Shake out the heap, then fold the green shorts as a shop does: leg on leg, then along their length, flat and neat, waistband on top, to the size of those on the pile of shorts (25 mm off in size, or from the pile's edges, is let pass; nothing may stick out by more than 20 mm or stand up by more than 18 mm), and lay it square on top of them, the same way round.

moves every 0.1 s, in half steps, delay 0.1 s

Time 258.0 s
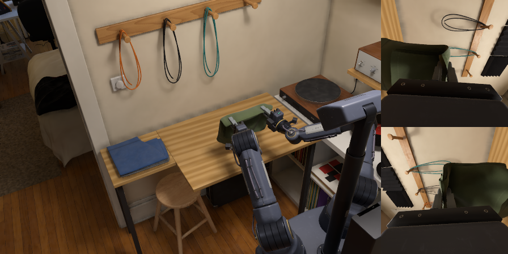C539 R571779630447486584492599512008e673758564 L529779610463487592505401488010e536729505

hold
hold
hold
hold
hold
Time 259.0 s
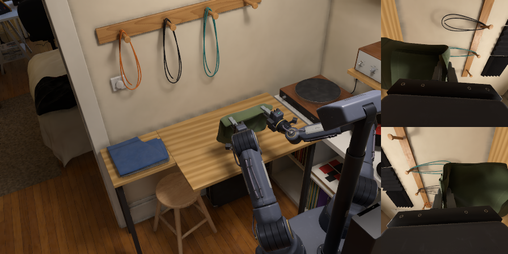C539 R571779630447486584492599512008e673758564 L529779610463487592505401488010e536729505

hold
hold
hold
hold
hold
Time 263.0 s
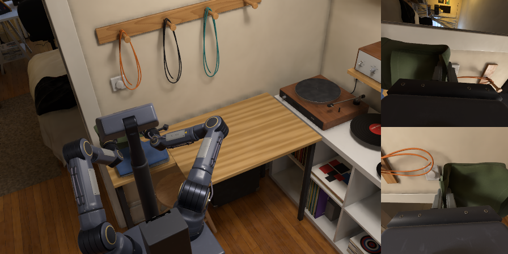C539 R408779633447486584492599512008e510758567 L366779613463487592505401487010e374729508

hold
hold
hold
R498498498500500500500 L498498498
hold
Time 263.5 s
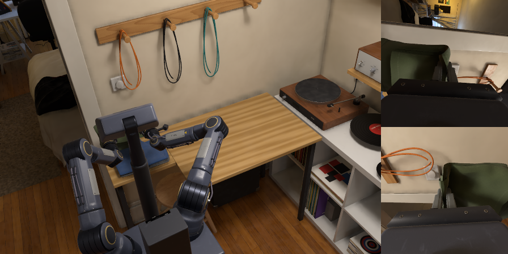C539 R408779633447486584492599512008e510758567 L366779613463487592505401488010e374729508

R502498498
hold
L500498496
hold
hold
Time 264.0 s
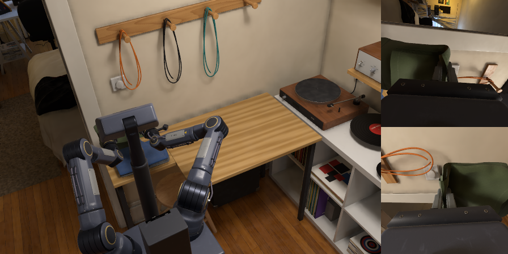C539 R408779633447486584492599511008e510758567 L366779613463487592505401488010e374729508

hold
hold
hold
hold
hold
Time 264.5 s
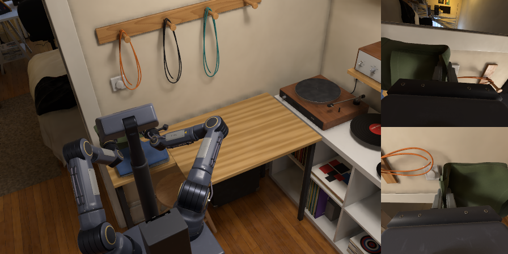C539 R408779633447486584492599511008e510758567 L366779613463487592505401488010e374729508

hold
hold
hold
hold
hold
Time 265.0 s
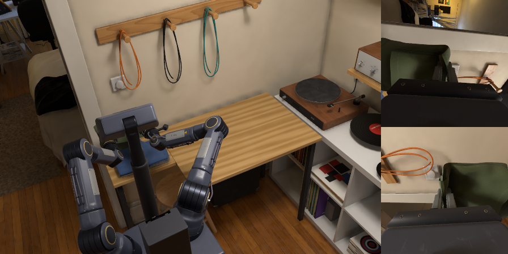C539 R408779633447486584492599512008e510758567 L366779613463487592505401488010e374729508

hold
hold
hold
R502498508502500502500 L500498508502500500500
R504498520504500502500 L502498520504502502500
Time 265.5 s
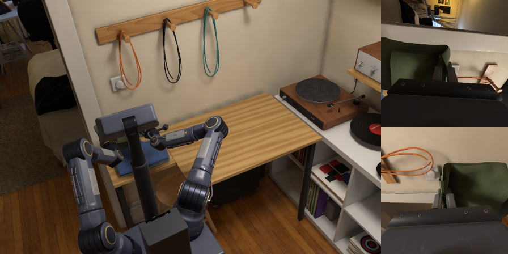C539 R408779633447486583492599512008e510759567 L366779614463486592505401487010e374730509

R506502534504500502500 L504502534504502502500
R504504542504500502500 L504502542506502502500
R502506548506500502500 L504506548506502502500
R500506552506500504500 L502508552506502502500
R500508550506500504500 L498510552508500502500
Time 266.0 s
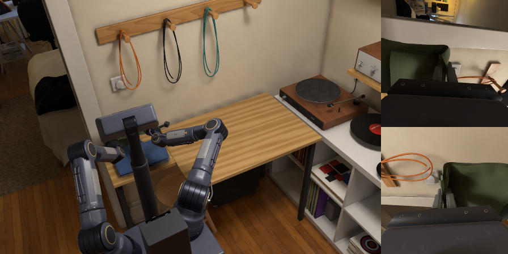C539 R409781645447481583490598516008e509765570 L367781626465482592506402483010e376738516

R498510550506500504500 L496510552508500504500
R494514548506500502500 L494514548506502504500
R492514546506500502500 L492514546506502502500
R490516544504500504500 L490518544506500502500
R492518540504500504500 L492518542506500502500
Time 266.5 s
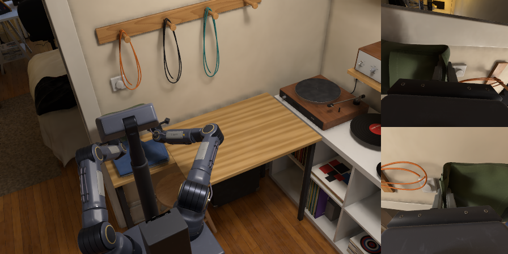C539 R408785658447477582488597520008e503776573 L366785639465477591508403479010e378753523

R492516530 L492516532506500502500
R494512520504500502500 L492510522
R496504508 L494504508
hold
hold
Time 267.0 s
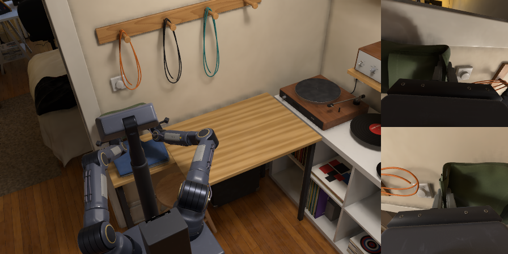C539 R406789665448474581486597522008e499781574 L364789646466474590509403476010e379762526

L500496498
hold
hold
hold
hold
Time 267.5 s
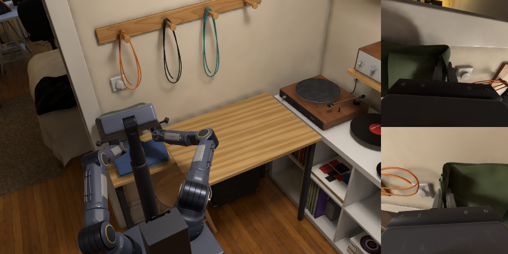C539 R406789665448474581486597522008e499781574 L364789646466474590509403476010e379762526

L498496494
R498496496 L498494494
hold
hold
R500496496
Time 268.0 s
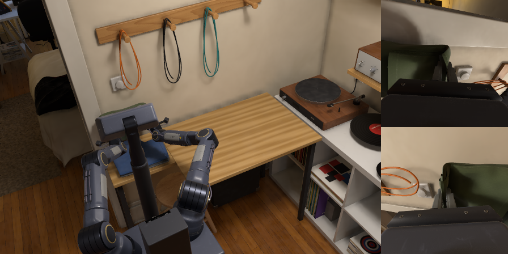C539 R406788664448474581486597522008e499781574 L364788646466474590509403476010e379761526

hold
hold
hold
hold
hold
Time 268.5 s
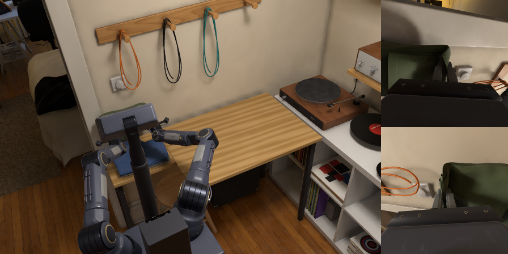C539 R406788664448474581486597522008e499781574 L364788646466474590509403476010e379761526

hold
hold
hold
hold
hold
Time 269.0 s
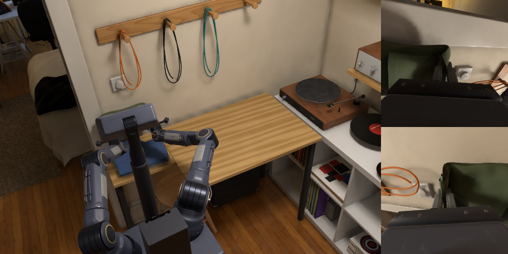C539 R406788664448474581486597522008e499781574 L364788646466474590509403476010e379761526

R502504492500500500500 L500504492
R504512486498500498500 L504514486500500500500
R508522480 L508524480498500500500
R512526476498500498500 L510526476496500498500
R514532472496500498500 L512530472496500498500
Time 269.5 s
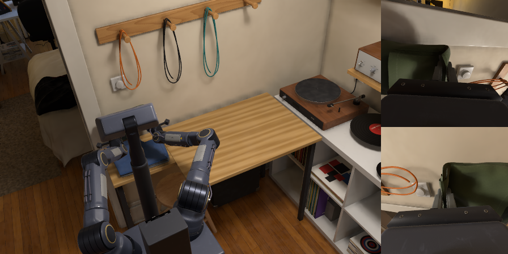C539 R408793661447476582487597520008e502782574 L366793643466477591508403478010e379760526

R514532468494500496500 L512532468496500498500
R514532466494500496500 L514532464494500498500
R514530466496500496500 L514530464494500498500
R516532466496500496500 L516532466494500498500e508492498
R516530466494500496500 L514532466494500496500
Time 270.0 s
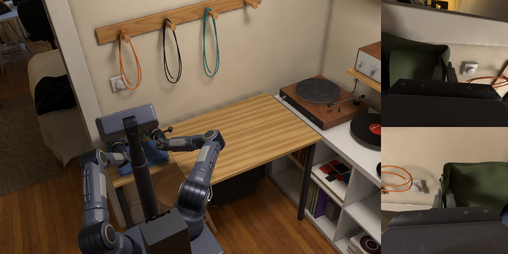C539 R411802654447482583491598515008e508782572 L370802635465482592506402483010e379757525

R516530466492500496500 L514530464492498496500
R516532464492500494500 L514532464492498496500
R516534464492500494500 L516534464490500496500
R516532466492500494500 L516534466490500496500
R516532464490500494500 L514532464490500496500
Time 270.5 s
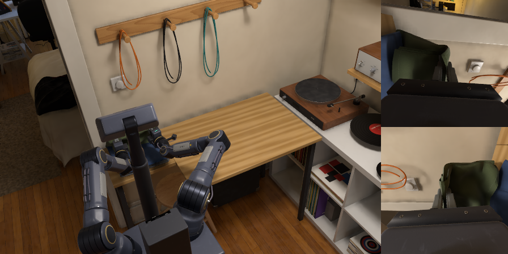C539 R416812644446492584496600507008e514781570 L375812625465492593503400493010e379755524

R516532464490500494500 L516532464490500496500
R516530466490500494500 L516532466488500496500
R518534464488502492500e518496492 L516534464486500496500
R516532464488500492500 L516532464488500496500
R516532464488500492500 L516532464488500494500
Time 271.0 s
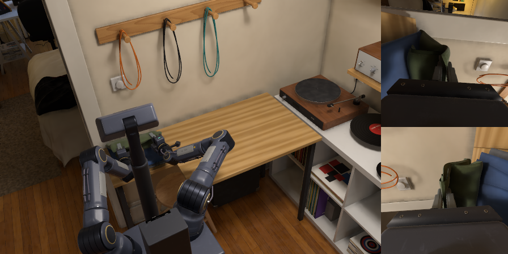C539 R421820636446503584501600498008e518780568 L379820617465503594499400503010e380753524

R516532464488500492500 L516534462486500494500
R516532462488500492500 L516532462486500494500
R518532462488500492500 L516532464486500496500
R518532464486500490500 L516532464484500494500
R516530464486500490500 L516530464484500494500
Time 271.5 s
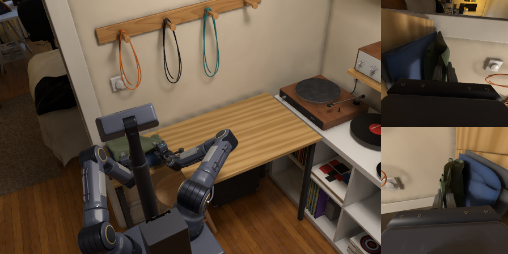C539 R425830626447516583509599486008e521776566 L383829608465516592495401515010e380752523

R514526468488500492500 L514526466486498494500
R512520474490500494500 L512522472488500496500
R510514480492500494500 L508516480490500496500
R504506488 L502508488
hold
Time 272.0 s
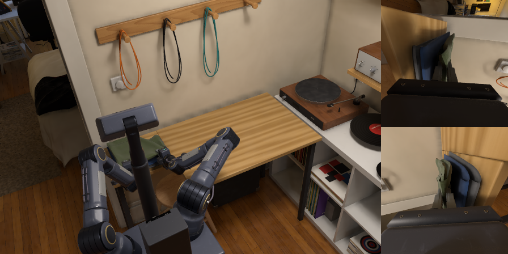C539 R429836620448527581515596477008e522773565 L387836601466527590490404526010e380750523

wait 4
R500498498
L500500498
hold
hold
R500498498
hold
R502500494 L498500494
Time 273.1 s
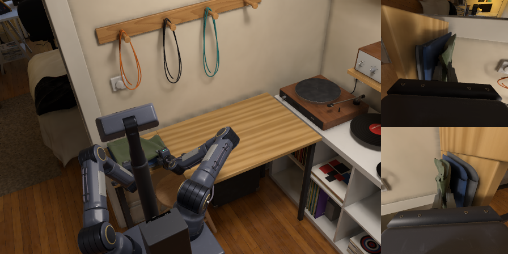C539 R429836620448527581515596477008e522774565 L387836601466527590490404526010e380751523

R502502490498500500500 L500502492498500500500
R502504490498500498500 L500502490
R502502490 L502502490498500500500
hold
hold
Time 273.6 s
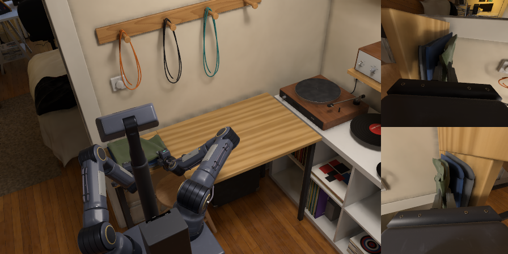C539 R429837618448528581516596476008e522773565 L387837600466528590490404527010e380751523

L498498496498500498500
Le506496498
hold
hold
R500498498498500500522 L500498498500500500520
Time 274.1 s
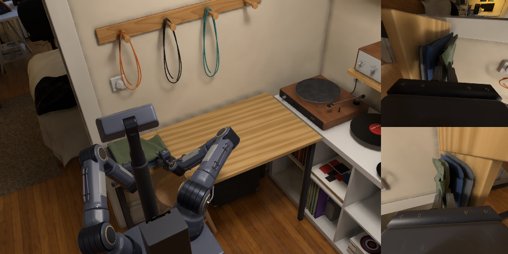C539 R429837618448529580516596476008e522773565 L387837600466529589490404527010e380750522

hold
hold
hold
hold
hold
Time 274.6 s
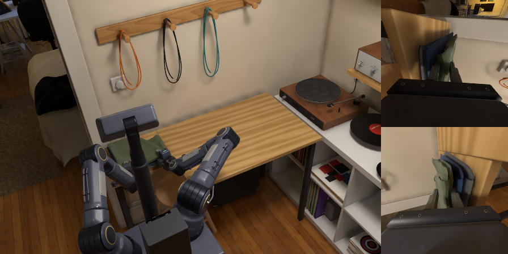C539 R429837618448529580516596475030e522773565 L387836600466529590490404527029e381750522

L500502496
R502498492 L502500492
R504496486 L504498486
R508494480 L508496478
R510494476500500500503 L512496474500500500503
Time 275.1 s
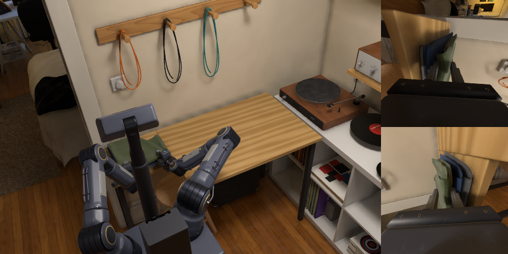C539 R430836616448529580516596475030e523773565 L388836597466529590490404527030e381749522

R512494474 L514496474
R512496472500500500505 L512496472500500500505
R512498472e514504492 L512496470
R512498472e512506492 L512496472
R512496470e512502492 L514498472
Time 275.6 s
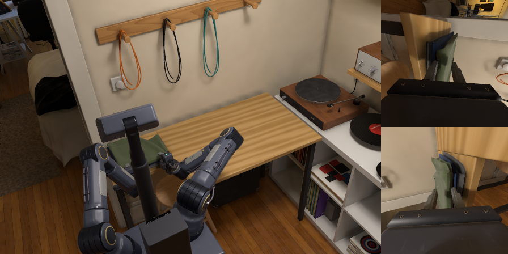C539 R434836609448529580516596475035e527772562 L392836591466529590490404528035e382748522

R512496470e512500492 L512498472
R514494472e512500490 L512496470
R514492472e512496490 L512494472
R510492474e510496492 L512492474
R510492476e510498492 L510490476
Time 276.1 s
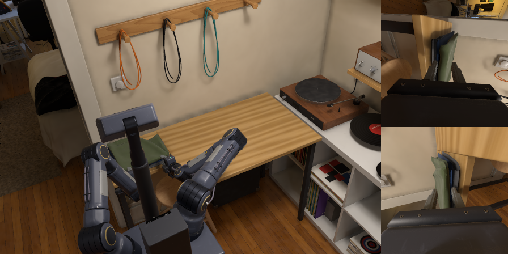C539 R437835602448529580516596475035e530771560 L395835584466529590490404527035e384746521

R508492480 L508492480
R506492484 L506494484
hold
hold
L500498498
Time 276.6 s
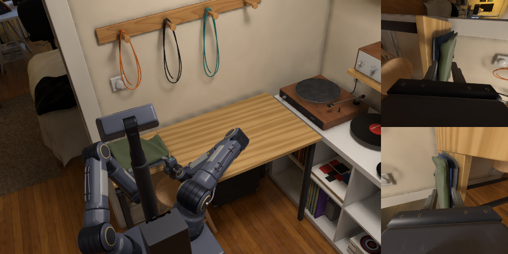C539 R439834599448529580516596475035e532770559 L397834581466529589490404527035e385745521

hold
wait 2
R508494502 L500490498500496496500
R520490508502496500500 L500482498502492490500
R530486514502492500500 L500474498502488484500
R536484518500490500500 L500468498500486478497
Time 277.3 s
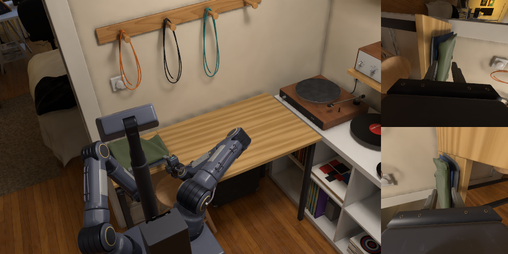C539 R442832601446529579516596476035e536767555 L397831581464531588482405526035e384743520

R540482522500490500500 L502462500502484476500
R542482524500490500500 L504462500502484474500
R540484524500488500500 L504466500502482474500
R536486522502488500500e542506454 L502466500502482474500
R530490520502488502500e542520458 L504468502502482474500
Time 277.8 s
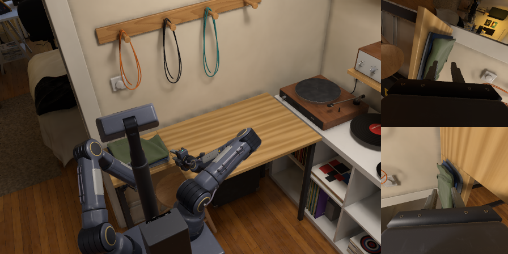C539 R454828608437528573519596478035e546762543 L398821581458540582455413519032e379736515

R526492520500488502500e534530464 L506470502500482472496
R522496522500488500500e534542466 L506472504500482472500
R516496520502488500500e538562464 L504476504502484476500
R512498520502488502500e534578466 L504478506502486478500
R502498520500488502500e530626460 L504480508502486480500
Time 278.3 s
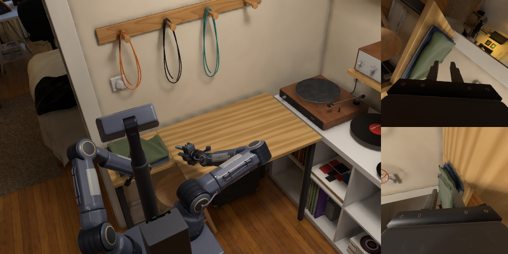C539 R458828614430527566520596481035e555775534 L399815583457548576435425511028e376732511

R504498526500490500500e518680450 L502482510502486480497
R510496534502490500500e490702454 L504480512502484478500
R510498538502490500500e468652480 L506480516500484476500
R500500538500486502500 L506482518500484474500
R494498540500486500500 L504480520502482474496
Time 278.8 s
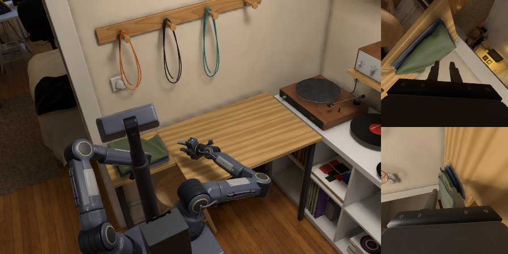C539 R460828624423527558521596483035e552815527 L401810587457557570420440499025e373731510

R492498540502486500500 L504482520502482474500
R490496540502486502500 L506484520502482474500
R488498540500486502500 L506486520502482474500
R486498538500488500500 L506490522502484474500
R482498536502486500500 L506490522502484474500
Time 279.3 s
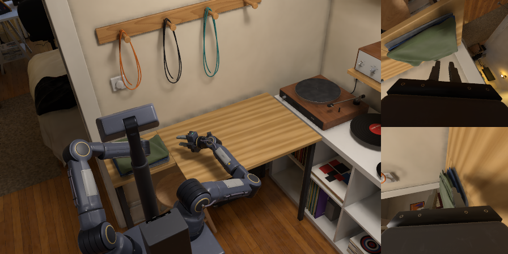C539 R458828635416526548522596486035e542821537 L403807593461566564409461484021e372733510

R480498536502484500500 L506490522502482472496
R480500538502486500500 L506490522502482474500
R480500538500486502500 L506492522502482474495
R478502540500486502500 L506492524502482474500
R478502540502486500500 L506492524502484474500
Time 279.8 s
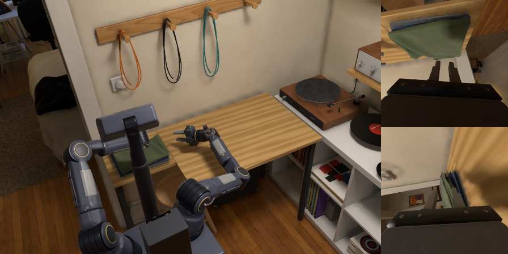C539 R452829646410525536523597490035e530820551 L404805600468574559406485468016e371736513

R478502540502486500500 L506494524502484476500
R480502534500488500500 L504496522502486478500
R482502528500490500500 L504496518502490482500
R488498520500492500500 L502498510500492488500
R494498508
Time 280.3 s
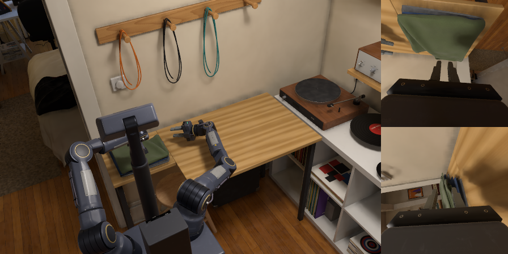C539 R447830655406524525523597493035e516814562 L406804606475579556410502457016e370740515

R498498500
L500496498
hold
hold
R500496496496500502500
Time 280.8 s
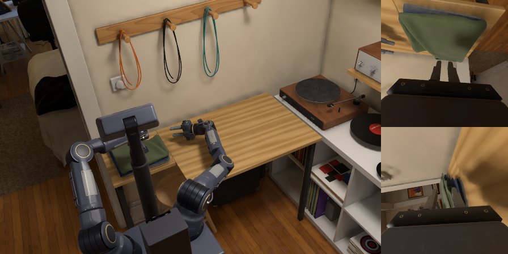C539 R447830655406524525523597493035e515814563 L406804606475579556410502457016e371740515

R500492494490500504500
R502490494482502508500
R504490494476502510500
R504488492474500512500
R504484492472500512500
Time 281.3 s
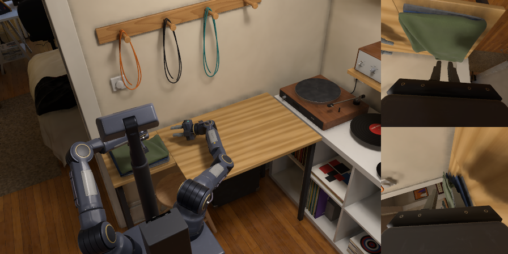C539 R448828654405521522516596476035e514813564 L406804606475579556410502457016e371740515

R504486492470500512500
R504486492470502512500
R504488490470502512500
R506488492470500512500
R506488492470500512500
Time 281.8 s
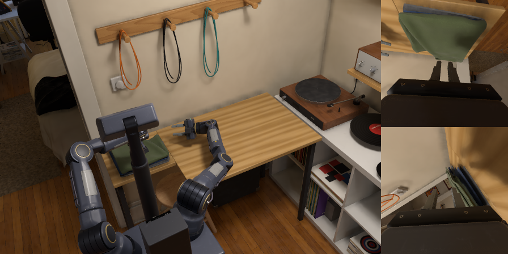C539 R450825653403515517504585448035e514812564 L406804606475579556410502457016e371740515

R504486492470500512500
R506486492470502512500
R504484492472502512500
R504486492470500514500
R504486492470500514500
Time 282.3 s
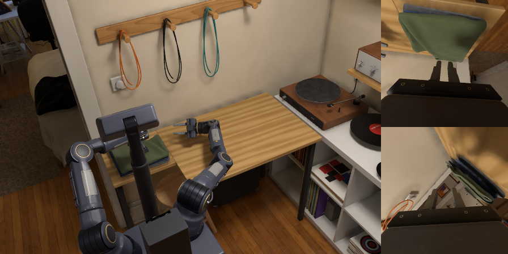C539 R451822652401508515495567426035e513811565 L406804606475579556410502457016e371740515

R504486492472500512500
R506486492472500512500
R506486494472502512500
R504488494474502510500
R504490494480500508500e492510498
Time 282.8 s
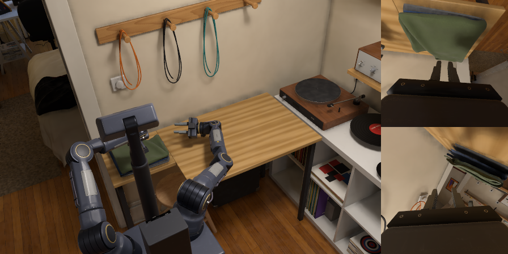C539 R453819651401502514488547413035e514812564 L406804606475579556410502457016e371740515

R502492494486500506500
R500496496492500504500
hold
hold
R496498496504500496500
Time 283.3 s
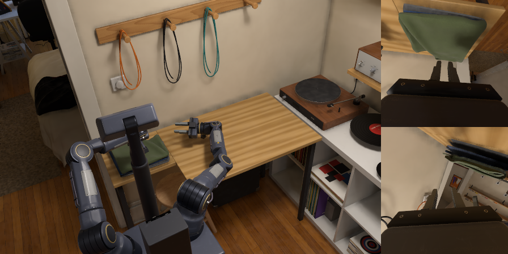C539 R453819651401500514487541410035e513814564 L406804606475579556410502457016e371740515

R492498494508498490494
R488500494514496484500
R486502494518494480488
R482506494520494478500
R482506492522494476495
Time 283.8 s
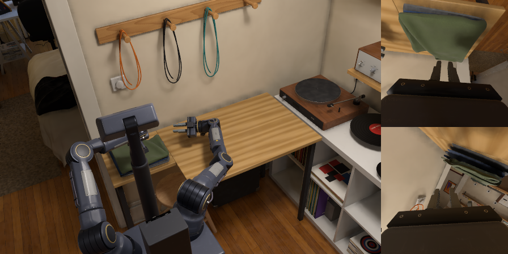C539 R450820650401513511497553415023e514810565 L406804606475579556410502457016e371740515

R480506492522494476500
R480506492522494476495
R478506494522494476500
R478506492522494474495
R478508492522494474500
